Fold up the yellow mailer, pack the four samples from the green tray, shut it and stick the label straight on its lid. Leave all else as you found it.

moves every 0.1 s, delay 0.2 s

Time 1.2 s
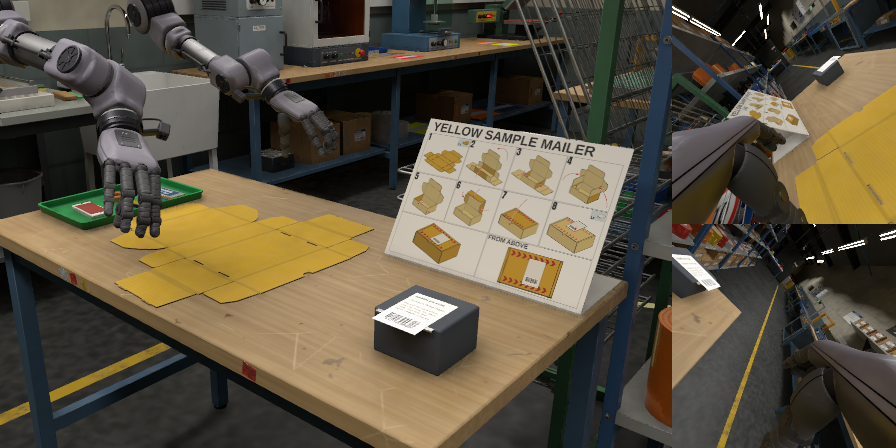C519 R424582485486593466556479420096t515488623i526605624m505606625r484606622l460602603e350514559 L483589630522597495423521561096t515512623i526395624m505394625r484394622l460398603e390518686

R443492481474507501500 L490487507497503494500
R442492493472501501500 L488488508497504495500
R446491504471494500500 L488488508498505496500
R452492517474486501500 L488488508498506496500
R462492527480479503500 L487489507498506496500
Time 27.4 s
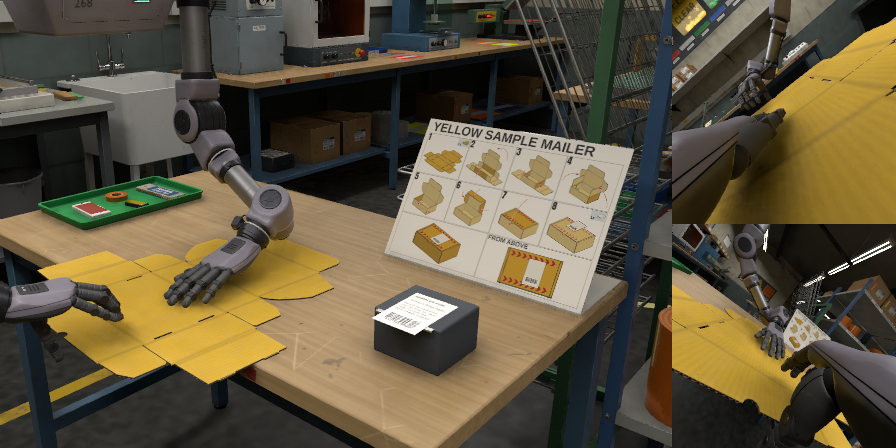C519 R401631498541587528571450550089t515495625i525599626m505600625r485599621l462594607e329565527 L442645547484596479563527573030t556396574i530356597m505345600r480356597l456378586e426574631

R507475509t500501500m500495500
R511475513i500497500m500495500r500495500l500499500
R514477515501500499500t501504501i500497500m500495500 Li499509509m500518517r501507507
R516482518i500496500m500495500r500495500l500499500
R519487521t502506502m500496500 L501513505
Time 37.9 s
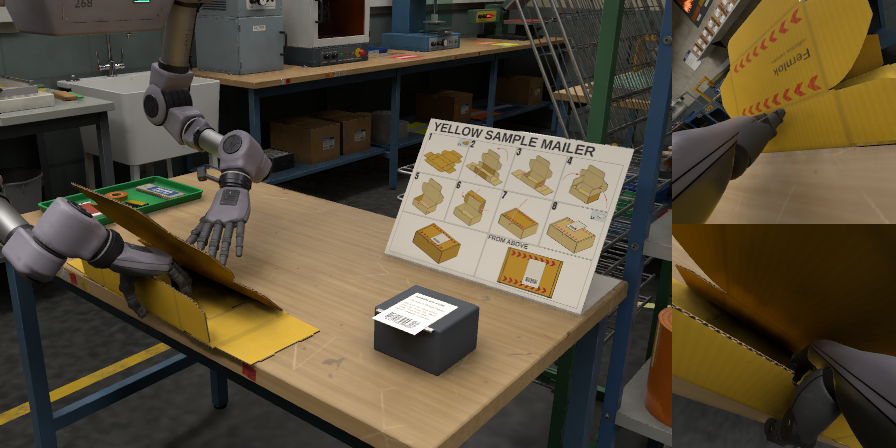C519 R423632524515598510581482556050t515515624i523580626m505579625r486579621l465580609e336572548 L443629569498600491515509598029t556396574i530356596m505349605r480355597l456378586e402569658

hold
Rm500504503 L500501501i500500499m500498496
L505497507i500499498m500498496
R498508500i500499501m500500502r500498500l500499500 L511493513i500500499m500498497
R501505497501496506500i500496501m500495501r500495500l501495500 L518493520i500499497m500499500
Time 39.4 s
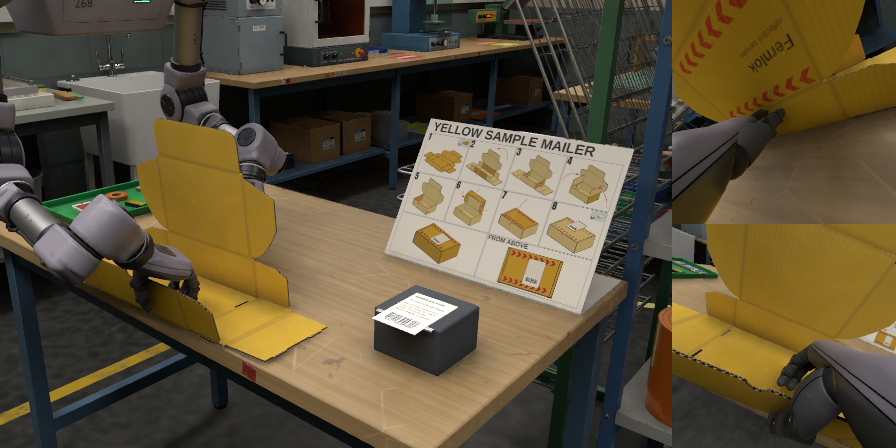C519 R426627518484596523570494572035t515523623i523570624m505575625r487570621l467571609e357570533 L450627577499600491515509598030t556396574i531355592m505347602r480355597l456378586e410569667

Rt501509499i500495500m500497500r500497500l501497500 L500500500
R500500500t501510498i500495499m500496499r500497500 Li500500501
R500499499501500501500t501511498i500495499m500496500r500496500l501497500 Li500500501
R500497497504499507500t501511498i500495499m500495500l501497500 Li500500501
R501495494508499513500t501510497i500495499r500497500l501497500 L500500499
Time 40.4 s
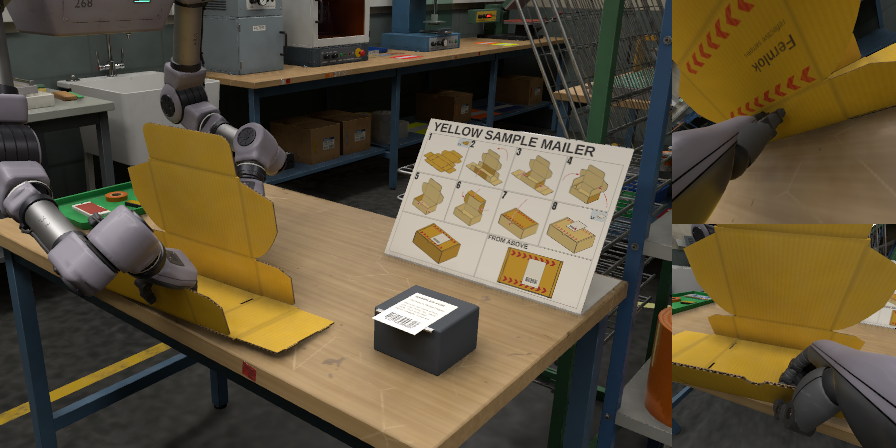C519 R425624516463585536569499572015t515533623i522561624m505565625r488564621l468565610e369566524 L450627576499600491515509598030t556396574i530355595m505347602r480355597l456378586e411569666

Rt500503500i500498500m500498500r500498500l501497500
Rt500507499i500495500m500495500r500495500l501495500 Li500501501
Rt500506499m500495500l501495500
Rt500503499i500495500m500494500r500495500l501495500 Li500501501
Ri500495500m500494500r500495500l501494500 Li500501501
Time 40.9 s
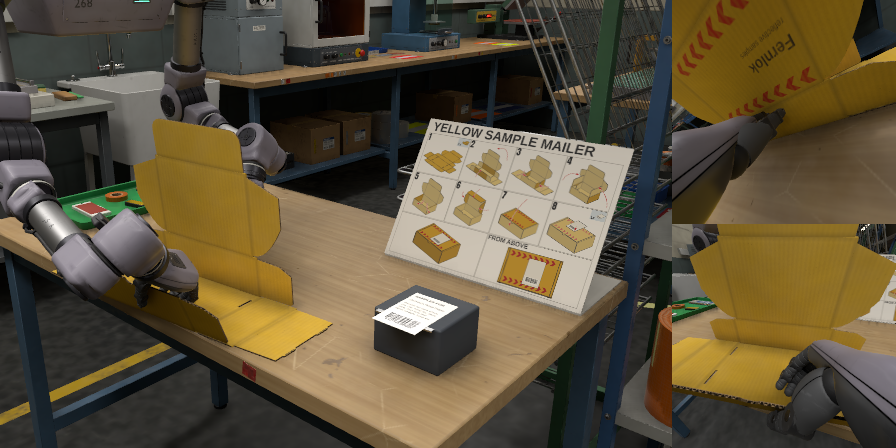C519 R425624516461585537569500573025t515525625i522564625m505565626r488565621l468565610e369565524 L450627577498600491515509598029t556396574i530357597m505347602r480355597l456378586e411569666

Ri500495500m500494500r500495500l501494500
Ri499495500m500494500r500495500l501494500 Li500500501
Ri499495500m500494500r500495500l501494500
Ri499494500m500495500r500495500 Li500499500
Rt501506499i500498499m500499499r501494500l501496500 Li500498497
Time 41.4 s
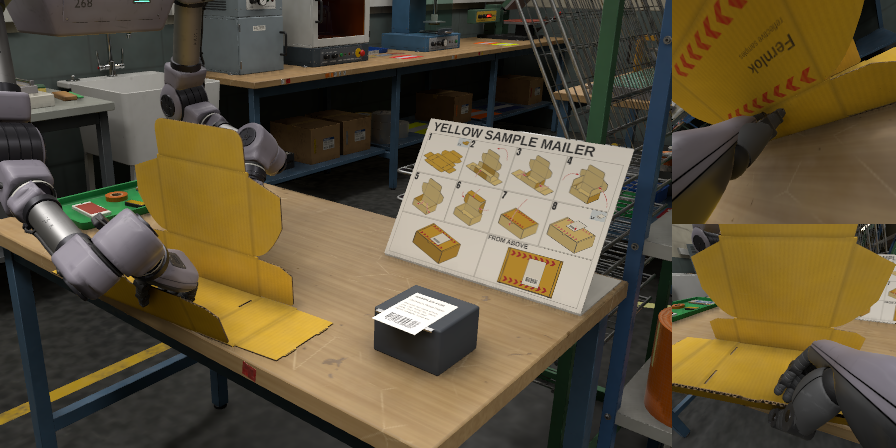C519 R425624516461585537569500573015t515526624i521557626m505556626r488558622l470556610e369565524 L450627577498600491515509598028t556396574i530359599m505347602r480355597l456378586e411569666

Rt502517496i500494497m500498498r501494500 Li500498498
Rt503525492i499491495m500496497l500497499
Rt503528490i499490495m500495497r500496498 Li500497497
Rt503527489i499492496m500495498r500494497l501496499 Li500496495
Rt503527488i499492496m500495497l500496499 Li500498497
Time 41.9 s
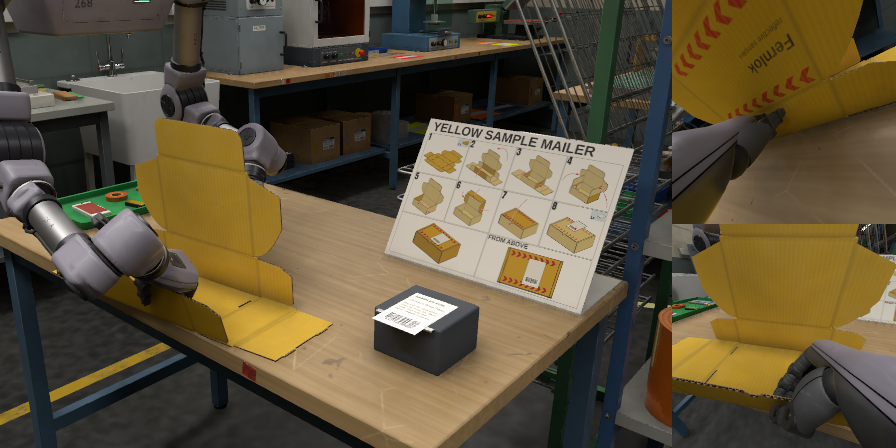C519 R425624516462585537569500573000t515533623i520547622m505550624r489552623l471553610e369565524 L450627577499600491515509598029t556396574i530357598m505347602r480355597l456378586e411569666

hold
Rt503529488i499488495m500492497l500496499 L502499504i500499498
Rm500492497 L511498520502498500500i500499499
Rl500496499 L520496537503496499500i499500500
Rt503529487l500496499 L522495546504496499500i500502502
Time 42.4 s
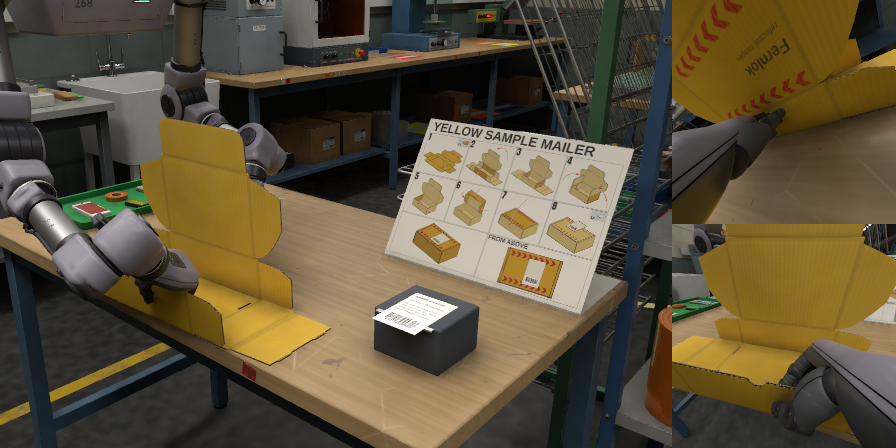C519 R425624516461585537568500573000t515535623i520547623m505549624r489551622l471552610e369565524 L450627577498600491515509598030t556396574i530355595m505347602r480355597l456378586e411569667

Rl500496499 L519496547504497500500
Ri499487493l500497499 L517497547504497500500i500501501
L515497543504497499500
L509498526
L503500509501499500500
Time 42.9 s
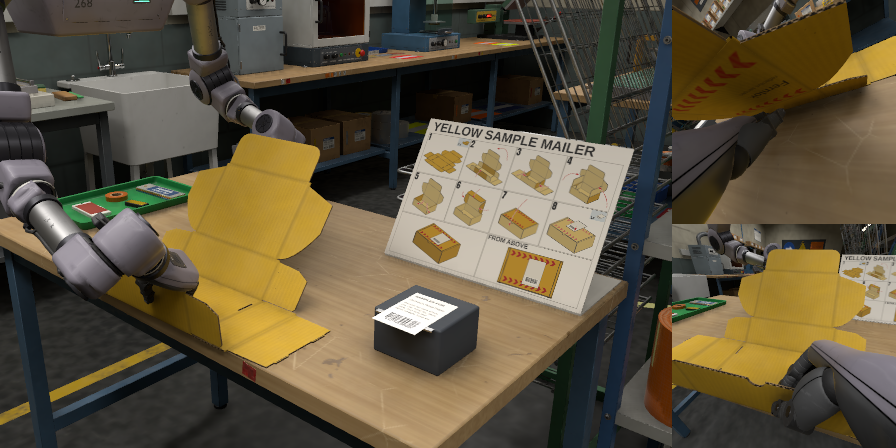C519 R425624516461585537568499573000t515535623i520547623m505549624r489550622l471551610e369565524 L461625600499600498508502600029t556396574i530357596m505347602r480355597l456378586e426559690

R499501499499501500500
hold
hold
Rm500492495r500496499l499498499
Rl499498499
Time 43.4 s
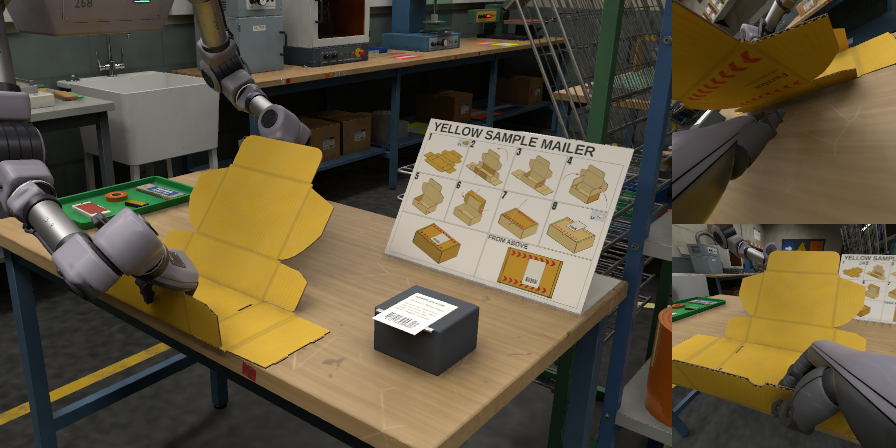C519 R425624516462585537569500573000t515535623i520547623m505549624r489550622l471551609e369565524 L463624607500600500506500600029t556396574i530357597m505347602r480355597l456378586e430554697

Rl499498499 L500500499
Rr500495498l499498500
Rl499499500
Ri499487493l499498500
Rl499497499
Rl499497499
Rt504529486l499497499 B498503494
Rl499498499 B493510479
Rl498498500 B488520461
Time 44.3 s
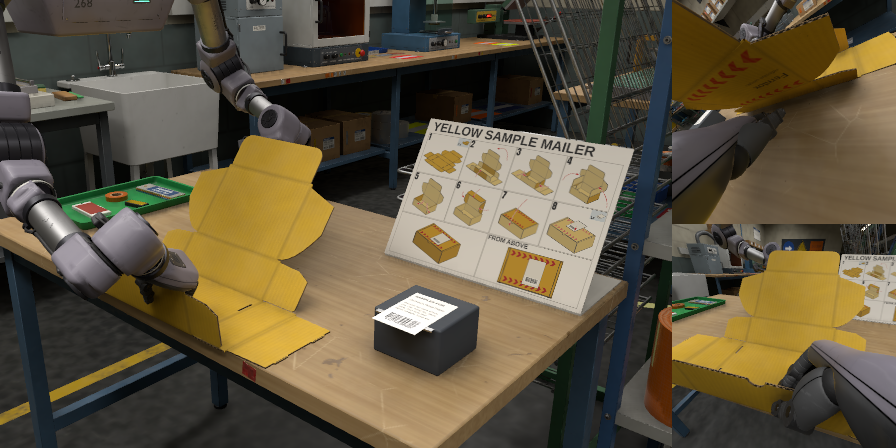C519 R425624516462585537569500573000t515535623i520547623m505549624r489550622l471551609e369566524 L463624607500600500507500600029t556396574i530357597m505347602r480355597l456378586e430554696

Ri499486492l498500500 B484526450
Rl500499500 B483527449
B487521460
B492512476
hold
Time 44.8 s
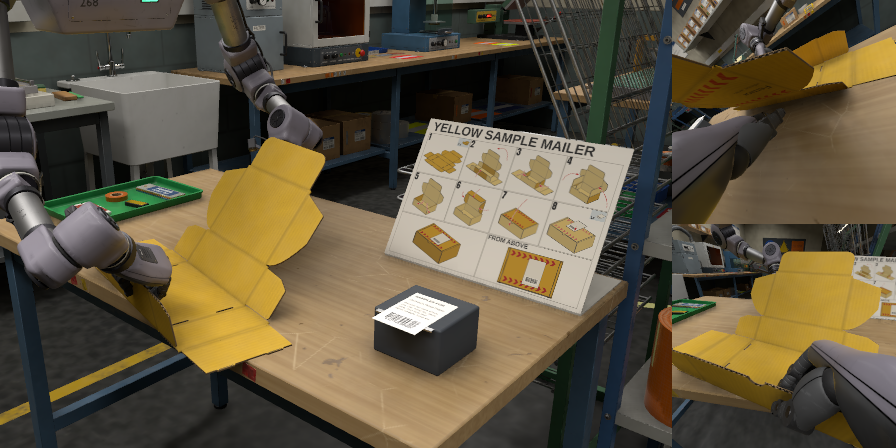C519 R413624524468585542579500561000t516535623i520547623m505548624r489549622l471550609e360566538 L465624608500600500521500598029t556396574i530357597m505347602r480355597l456378586e444554700

Rr500498499l500499500
hold
hold
hold
R500500501500501500500 L502500499501500500500
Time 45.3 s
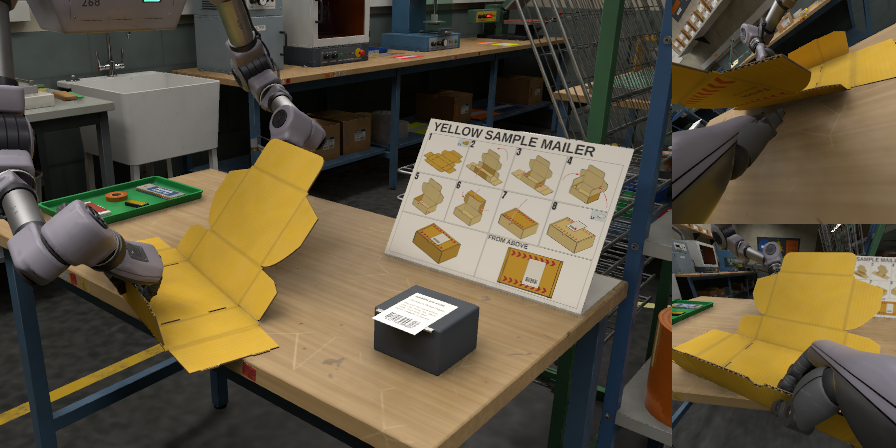C519 R411624525469585543581500559000t516535623i520547623m505548624r489549622l472548609e358566543 L465624607500600500524500597029t556396574i530357597m505347602r480355597l456378586e448554701

R497500504500506500500 L514499496504500499500
R495500509500513500500 L528498492507501498500
R493500514500518500500 L534497490509504497500
R492501517500521500500 L535496489509508497500
R492501519500523500500 L533496489508513497500
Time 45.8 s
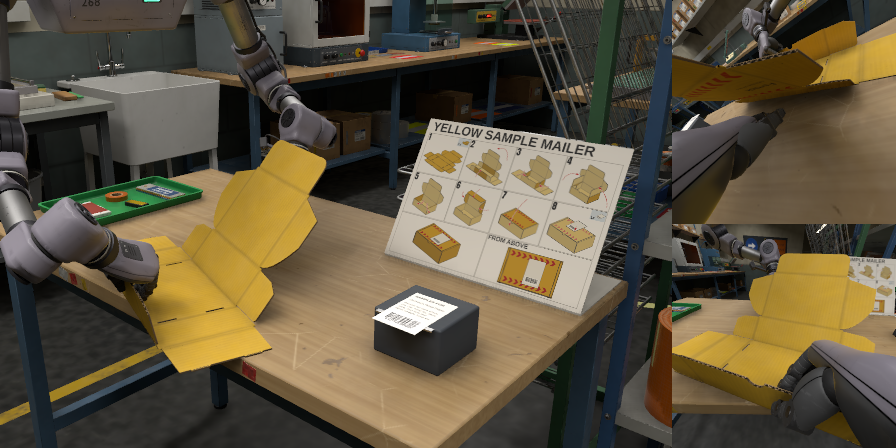C519 R410624527475585546588500548000t516535623i520547623m505548624r489550622l472549609e353567546 L473624605502600507525493597029t556396574i530357597m505347602r480355597l456378586e453556698

R493501522500526500500 L534496488508518496500
R494500526501527500500 L532497486507520495500
R495500528501529500500 L531498484505520496500
R497501530500530500500 L531500482504521497500
R499501531500530500500 L529502480502521497500
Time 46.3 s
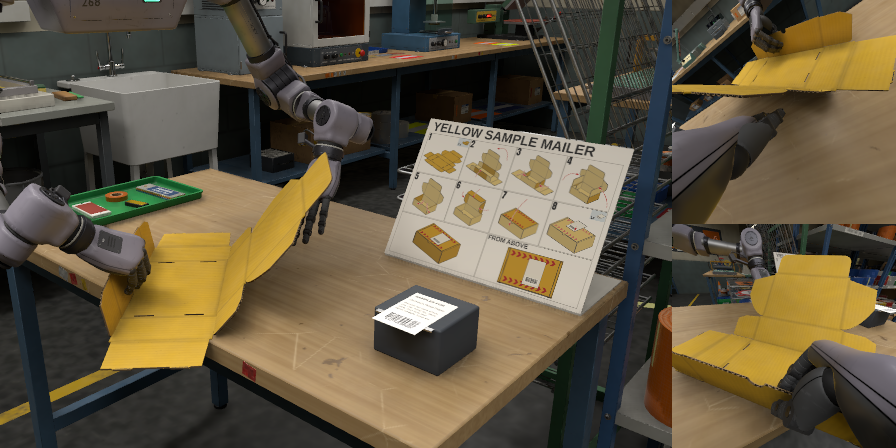C519 R408624541501585553600500499000t516535623i520547623m505548624r489549622l472549609e329572568 L493622598514597519554477581029t556396574i530357597m505347602r480355597l456378586e467562677

R501501533500530500500 L528503477501521498500
R503501532500528500500 L525505476500520500500
R506501531500528499500 L524506473499520501500
R508501530500527499500 L522508471499521502500
R508500527500524500500 L519509470499521503500
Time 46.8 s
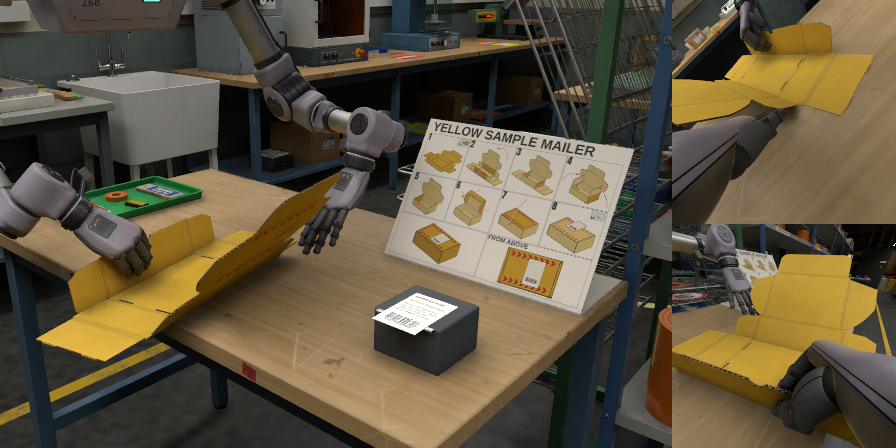C519 R410624556525585546588500452000t516535623i520547623m505548624r489549622l472548609e318568591 L507624587521597514578475557029t556396574i530357597m505347602r480355597l456378586e474564658

R509500524501522500500 L517509468498520504500
R509500519501518500500t503529486i499485492r500498500l500499500 L515509469498519505500
R508501516500515500500 L513510470499518506500
R505500510500510500500 L508507479500513504500
hold
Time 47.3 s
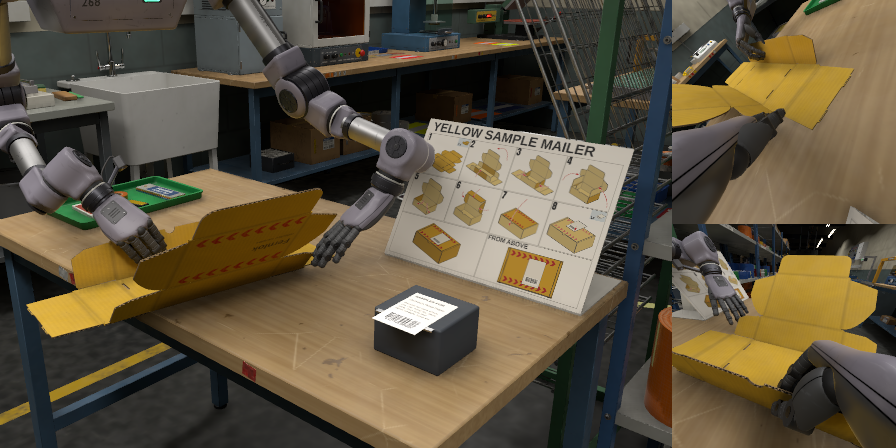C519 R415624568542585533562500422000t515535623i520547623m505548624r489550622l472548609e323560620 L516629570516599504595483525029t556396574i530357597m505347602r480355597l456378586e483558631

Rr500496499l500498499 L499502500500501500500
hold
L500500500
hold
hold
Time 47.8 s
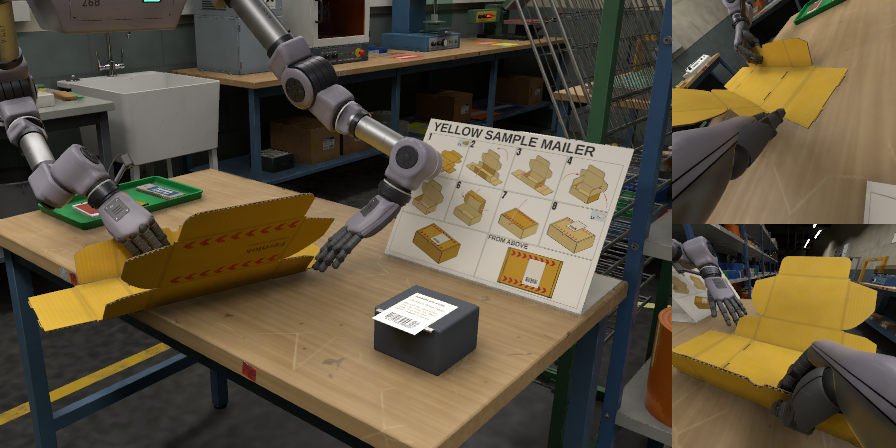C519 R416624569544585530557500418000t515535623i520547623m505548624r489549623l472548609e326557627 L517630566514599502598486517029t556396574i530357597m505347602r480355597l456378586e487551620

hold
hold
R500500499
hold
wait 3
R500500501500497500500 L496498499500501500500
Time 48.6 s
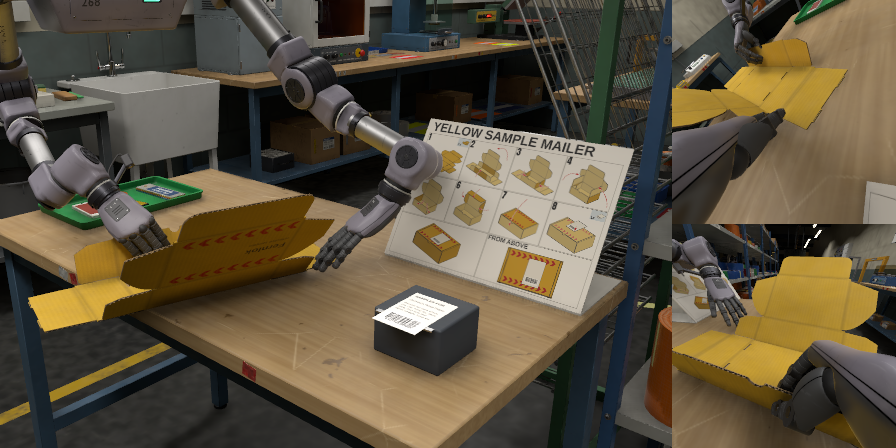C519 R416624569544585530557500418000t515535623i520547623m505548624r489549623l472547609e326557626 L517630566514599503597486517029t556396574i530357597m505347602r480355597l456378586e487551620

R500501502500495500500 L491496498500502500500
R499502502500494500500 L489495498500502501500
R499502502500493500500t502522491i499488494m500495498r500499499l500501500 L489494499500502500500
R500503502t502523490 L488491507500500500500
R500504501t502527488i499486492m500494497 L485488515
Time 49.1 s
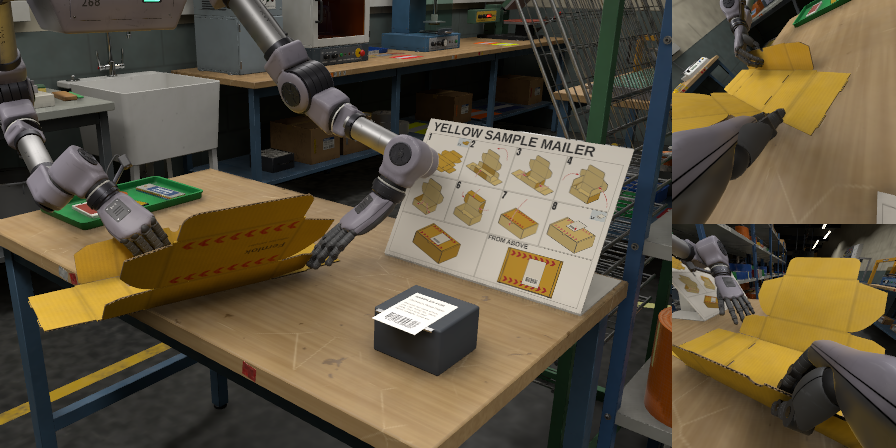C519 R416624570541585533563499422000t516535623i520547623m505548623r489548623l472547608e326558625 L514628565514599502598486515029t556396574i530357597m505348603r480355597l456378586e485553621

R500504502t502530486i499484491r500499500 L486486521500498500500m500498498
L485486522500496500500
R500504502 L480491531500491501500m500498498
L475496539500485501500m500498498
L472498535501483501500
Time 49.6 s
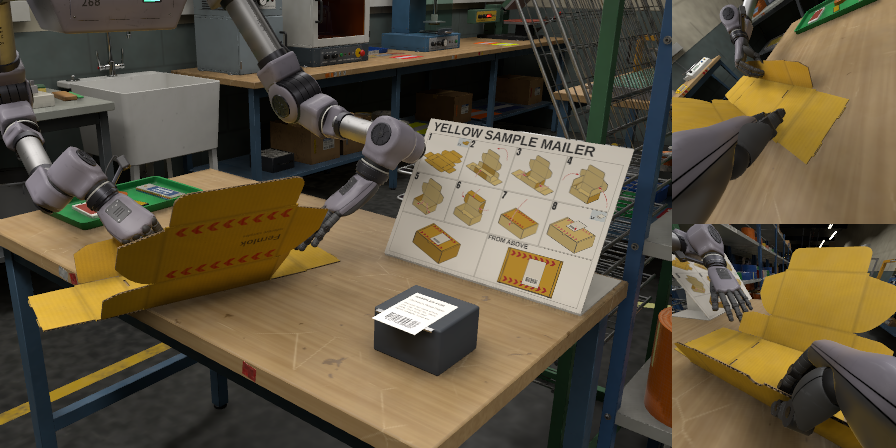C519 R416625570541585534565499424000t516535623i520547623m505547623r489547622l472548609e325558624 L505621576514599503596485522029t556396574i530357597m505347603r480355597l456378586e477563640

L473499523500482501500
L474499516500482501500m500501501
L472500516500482500500
L464500513500476500500
L455498510500470500500
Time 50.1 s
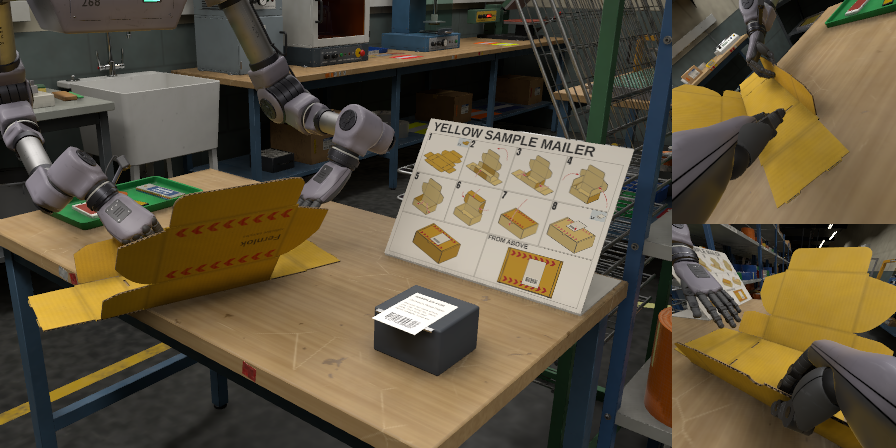C519 R416625570541585534565499424000t516535623i520547623m505548623r489548622l472548609e325558624 L492620589512599507586486550030t556396574i530357597m505346601r480355598l456378586e470566660

L454497502500470501500
L460498492499473501500
L473500479499479501500
L482500472500484500500
L491500479500492500500
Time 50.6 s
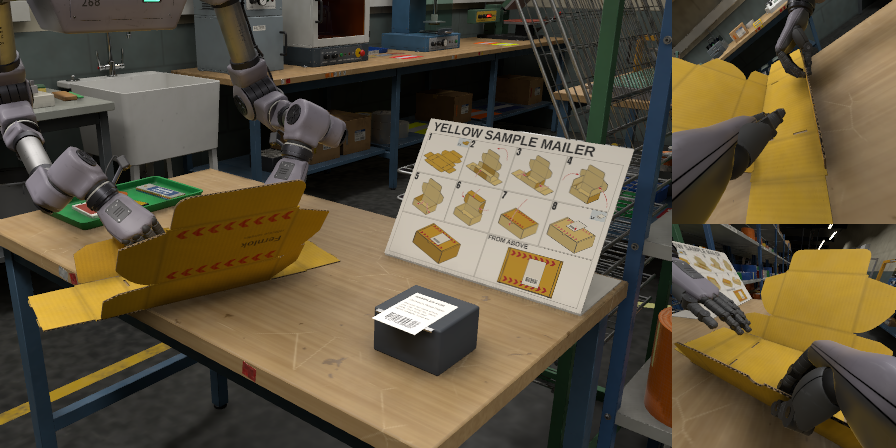C519 R416625570541585534565499424000t516535623i520547623m505548623r489548622l472548609e325558624 L470620590507599512551486585029t556396574i530357597m505347602r480355598l456378586e453567676

L496499495
L495492516500501500500
L492484531500502500500
L494483540500503500500
L499486542500503500500
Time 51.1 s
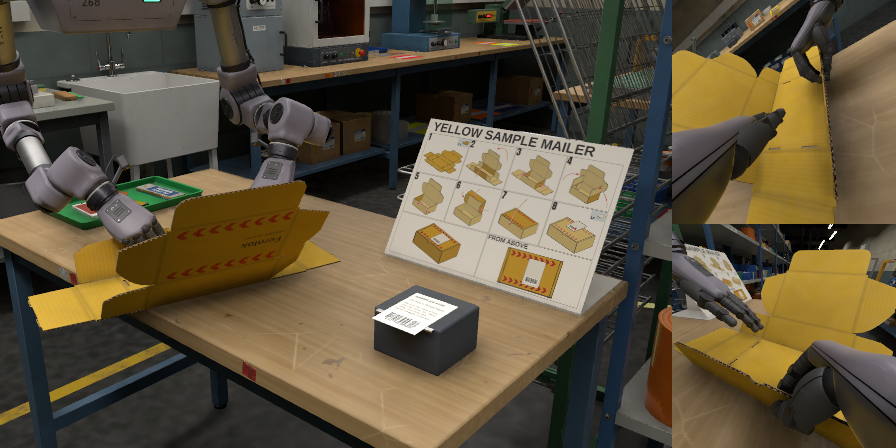C519 R416625570541585534565499424000t516535623i520547623m505548623r489548622l472548609e325558624 L465617588506599513543486589029t556396574i530357597m505347602r480355597l456378586e445570673

L507490543500503500500
L512494544500503501500
L514498544500503501500
L512500545501503500500
L509502545501503500500
